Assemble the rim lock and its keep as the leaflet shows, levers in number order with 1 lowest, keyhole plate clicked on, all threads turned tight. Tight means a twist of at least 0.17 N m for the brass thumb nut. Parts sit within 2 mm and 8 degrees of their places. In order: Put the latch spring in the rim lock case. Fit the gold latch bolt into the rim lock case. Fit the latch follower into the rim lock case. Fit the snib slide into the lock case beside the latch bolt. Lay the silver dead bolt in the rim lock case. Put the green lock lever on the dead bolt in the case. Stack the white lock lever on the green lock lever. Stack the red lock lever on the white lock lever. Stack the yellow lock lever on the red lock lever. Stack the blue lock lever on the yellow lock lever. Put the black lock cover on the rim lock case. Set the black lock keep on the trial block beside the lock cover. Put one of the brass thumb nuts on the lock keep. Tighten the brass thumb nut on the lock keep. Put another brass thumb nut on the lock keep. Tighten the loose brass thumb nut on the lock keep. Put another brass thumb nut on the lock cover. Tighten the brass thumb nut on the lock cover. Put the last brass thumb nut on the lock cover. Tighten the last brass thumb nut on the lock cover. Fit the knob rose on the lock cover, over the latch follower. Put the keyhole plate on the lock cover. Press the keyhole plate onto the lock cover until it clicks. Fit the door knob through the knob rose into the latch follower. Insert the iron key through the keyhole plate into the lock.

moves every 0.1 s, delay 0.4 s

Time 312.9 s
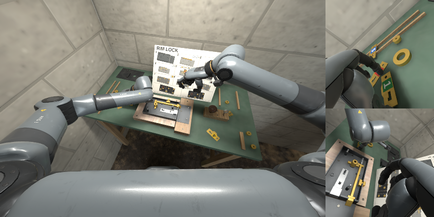C556 R530603345500600501413499550026t517517608i527575609m506544575r487540566e616562273 L441644359484599494598515486044t516494623i527413625m506455564r486457557e408578299

L500475500t500499501r500500504e493477507
L500480500t499496502e495481506
Le499492503
Lt500497501
L500500500
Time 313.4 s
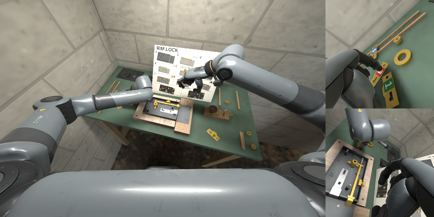C556 R530603345500600500413500550026t517517608i527575609m506544575r487540566e616562273 L441642358484599494598515486066t518511622i528402625m506457573r487460564e408577299

Lt500499500
Lt500501500i500498500
Lt500503499i500496499
Lt500505499i501495499
Lt500505499i500496499
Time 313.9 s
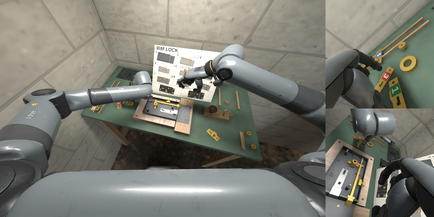C556 R530603346500600500413499550026t517517608i527575609m506544575r487540566e616562273 L441637359484598494598515486062t517507624i528402625m506456574r487460566e406571301

Lt500504499
hold
hold
hold
L499499500501512499500t500496501i499506501
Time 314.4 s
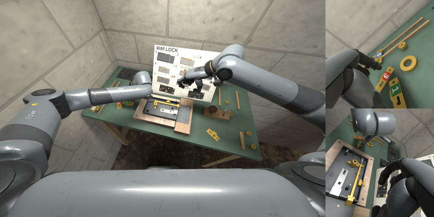C556 R530603346500600500413499550026t517517608i527575609m506544575r487540566e616562273 L441637358484598494598515486068t517511623i529398625m506456574r487460566e406571301

L498499500501524498500t500490502i499512501
L497499499500528497500t500486502i499514499
L498499499500528497500t500488501i499512495
L498499500500528497500i499512488e475482485
L498499500499529496500i499512486
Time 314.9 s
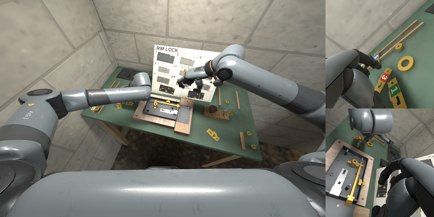C556 R530603345500600500413499550026t517517608i527575609m506544575r487540566e616562272 L441637358484599497596514474067t517511622i528400625m506456574r487460566e404571300

L498498500499529496500t500498496i500506492
L497499500499528497500t500493490i500503496
L497499500499528497500t500489484
L497499501498528497500t500490487e482482480
L498499501497528497500t500499500i500504499
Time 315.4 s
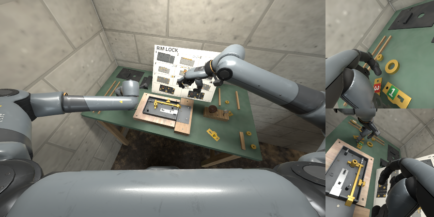C556 R530603345500600500413499550026t517517608i527575609m506544575r487540566e616562273 L440636359490599503569509428041t517497624i527423611m506456574r487460566e391562292

L498499501497528497500t500492502i499510497m500500498r500500498
L498499501498528497500t500499499i500501500m500500501r500500501
L497498501498526497500t501493495i500504498m500500499r500500499
L498499501498516498500t500502496i500494501m500500501r500500501
Lm500500501
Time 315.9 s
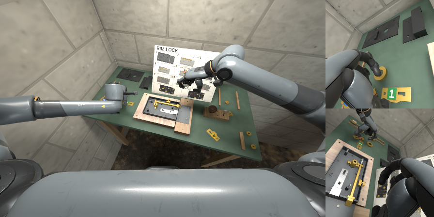C556 R530603346500600500413499550026t517517608i527575609m506544575r487540566e616562273 L439636359496600503523504403028t517485612i526426609m506456574r487460566e381554281

hold
hold
L499513501500502500500
L498526501500504499500
L498530500500503499500e504515505
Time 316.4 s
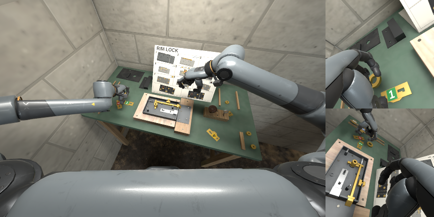C556 R530603346500600500413500550026t517517608i527575609m506544575r487540566e616562273 L439636359500600501492501400025t517482608i527425609m506456575r487460566e377549276

L500526500e504513505
L500519500
L500514499
L500506500
hold
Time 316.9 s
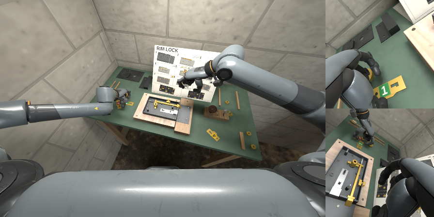C556 R530603346500600500413500550026t517517608i527575609m506544575r487540566e616562273 L438646360500600501488501401026t517483608i527425609m506456575r487460567e378554277

L500501500
hold
Lt500497500i500502500
Lt500495500i499505500
hold
Lt500497500i499504500
Lt500498500i499504500
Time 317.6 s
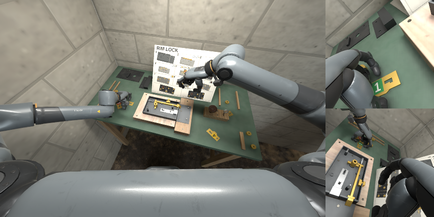C556 R530603346500600500413499550026t517517608i527575609m506544575r487540566e616562273 L438650360501600501488501401026t517483607i527425609m506456575r487460567e379557278

Lt500498500i499504500
Lt500497500i499504500
Lt500497500i500504500
Lt500497500i500504500
Lt500499500i500501500
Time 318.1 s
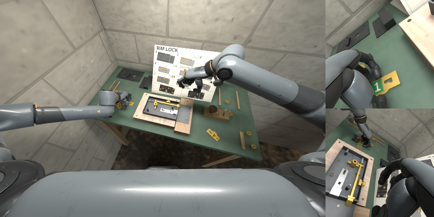C556 R530603346500600500413499550026t517517608i527575609m506544575r487540566e616562273 L438650360501600501488501401018t517478607i526432608m506456575r487460567e379557278

Lt501497499i500503498m500500497r500500498
Lt501497499i500504498r500500497
Lt500496499i499506498m500500497r500500497
Lm500500497r500500497
Lm500500497r500500497
hold
Lm500500497r500500497
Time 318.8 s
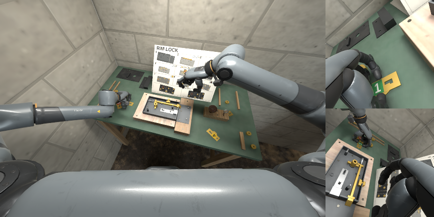C556 R530603346500600500413499550026t517517608i527575609m506544575r487540566e616562273 L438650360501600501488501401015t518476608i526433609m506456572r487460564e379557278

hold
L500496500m500500497r500499497
L500491500
L501489501m500500497
L501488500t501496498m500499498r500499499
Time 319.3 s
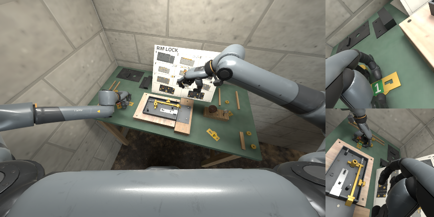C556 R530603346500600500413499550026t517517608i527575609m506544575r487540566e616562273 L438650360501600501488501401015t517476608i526434609m506456568r487460560e379557278

L502480500
L506470499
L515465495500499500500
L526466492e501485503
L536475489500499500500e506492511
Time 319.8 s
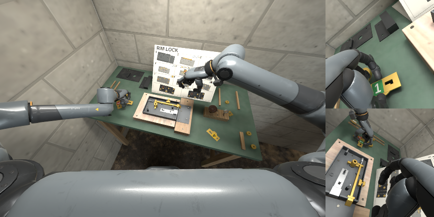C556 R530603346500600500413500550026t517517608i527575609m506544575r487540566e616562273 L439645360501600501488501401015t517476608i526434609m506456564r487458557e379555278

L542486486
L546494485
L547499485500499500500
L547500485e521513526
L547500485
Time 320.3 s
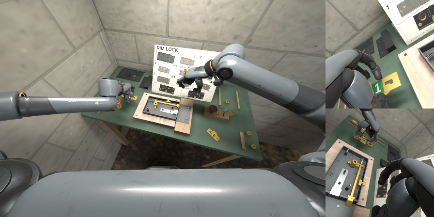C556 R530602346500600500413499550026t517517608i527575609m506544575r487540566e616562273 L451629356501600502490502401015t517476608i526434609m506455564r487458557e379548279

L547500485500499500500
L547500485
L547501485e533515524
L545503486500499500500e536514523
L540509487e534516518
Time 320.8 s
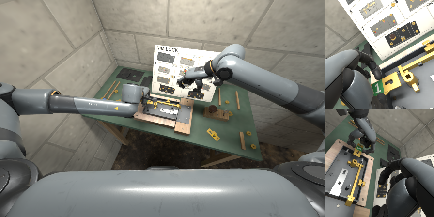C556 R530603346500600500413500550026t517517608i527575609m506544575r487540566e616562273 L477628347501600502491502400015t517476608i526434609m506455564r487458557e389555291

L533514489e530517512
L519512493e518511506
L506507497
hold
L499500500
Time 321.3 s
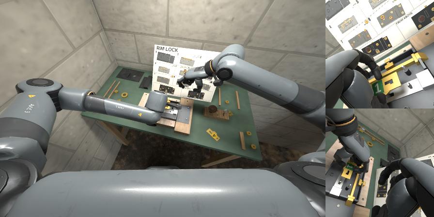C556 R530603346500600500413500550026t517517608i527575609m506544575r487540566e616562273 L500631339500600501493501400015t517476608i526434609m506455564r487458557e407564303

hold
L500500500
hold
L499501498500501499500
L499502496
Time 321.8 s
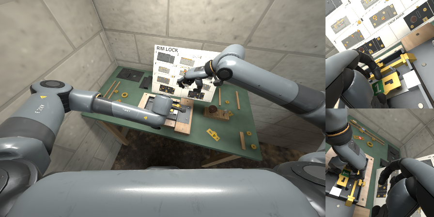C556 R530603346500600500413500550026t517517608i527575609m506544575r487540566e616562273 L504634338501600502493502400015t517476608i526434609m506455564r487458557e412567305

L500501497499501499500
hold
L500499500
hold
hold
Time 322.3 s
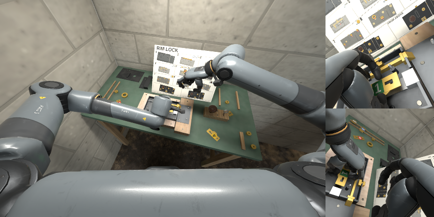C556 R530603346500600500413499550026t517517608i527575609m506544575r487540566e616562273 L503634337502600501492501400015t517476608i526434609m506455564r487458557e411567304

hold
hold
L499500500
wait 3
L500500499
L501501499
L501502499
L500504500
L500504500497500501500
L501504501492500502500
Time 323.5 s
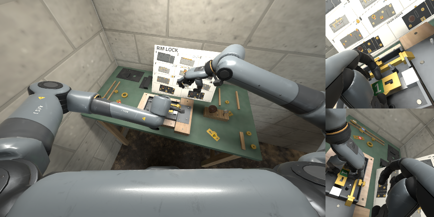C556 R530603346500600500413499550026t517517608i527575609m506544575r487540566e616562273 L503634337502600501491501400015t517476608i526434609m506455564r487458557e410567304

L501505501490501503500
L500505501491500502500
L500503501494500501500
hold
hold
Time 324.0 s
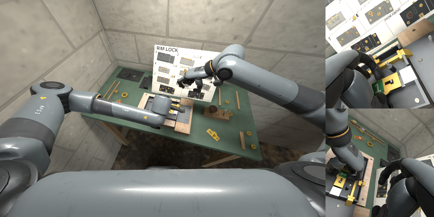C556 R530603346500600500413500550026t517517608i527575609m506544575r487540566e616562273 L504636337500600495491495400015t517475608i526434609m506455564r487458557e411568305

hold
Lt500498499i500503499
Lt501500500i500501500
Lt500501500i500499500
Lt500502500i500498500
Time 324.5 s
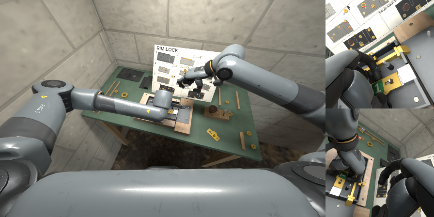C556 R530603346500600500413499550026t517517608i527575609m506544575r487540566e616562273 L504638337498599486491486401015t517475608i526434609m506455564r487458557e413567306

Lt500503500i501496500m500500501r500500501
Lt500502500m500501505r500501505
Li500497500
Lr500501503
L500497500i500498500
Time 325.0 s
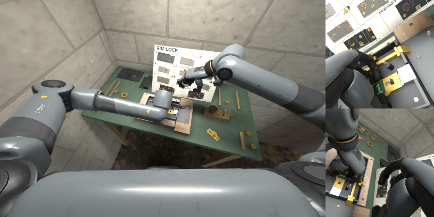C556 R530603346500600500413499550026t517517608i527575609m506544575r487540566e616562273 L504638337498599486491486401017t517477608i526432610m506455564r487458557e413567305

L500491500i500498500m500500501
L500482500m500500502r500500501e499488503
L500471500i500501500m500500504r500500503
L500472500m500500504r500500504
L500486500t500499500m500500503
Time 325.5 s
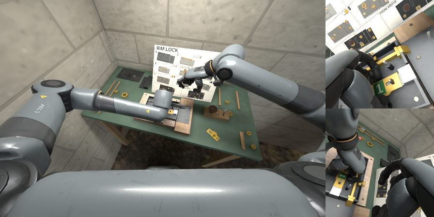C556 R530603346500600500413499550026t517517608i527575609m506544575r487540566e616562273 L503637336498599486491486401020t517478608i526429609m506456569r487459562e413567306

Lm500500502r500500502
hold
hold
Le500511497
L501500499e499529491
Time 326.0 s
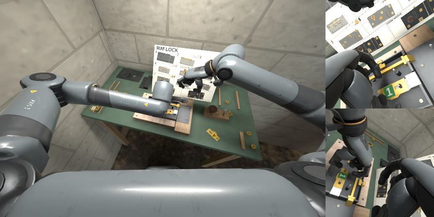C556 R530603346500600500413499550026t517517608i527575609m506544575r487540566e616562273 L503627337498599486491486401019t518478608i526430609m506456574r487459566e411561307

Le500541486
L500501499e503545482
L500501499e506545480
L500501499500500501500e510544478
L501501499e514543477
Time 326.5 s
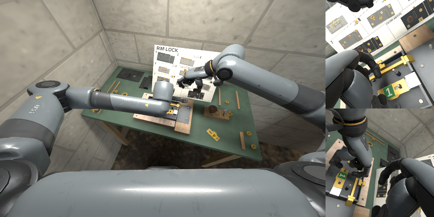C556 R530603346500600500413499550026t517517608i527575609m506544575r487540566e616562273 L504627337498599486491486401018t518478608i526430609m506456575r487459566e411567305

L501500499500501500500e517540475
L501500499e519538473
Le523535472
L501501499e526531471
Le525525474
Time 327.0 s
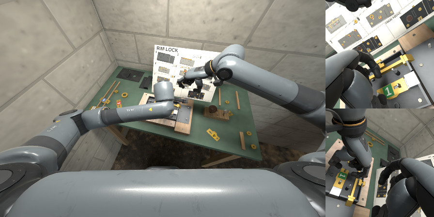C556 R530603346500600500413499550026t517517608i527575609m506544575r487540566e616562273 L504627336498599486491485401018t518478608i526430609m506456575r487459566e415591294

hold
hold
hold
R510502492500498500500 L484500501t500503500i500497500
R522505482500496500500 L467501502501500500500t500505500i501495500
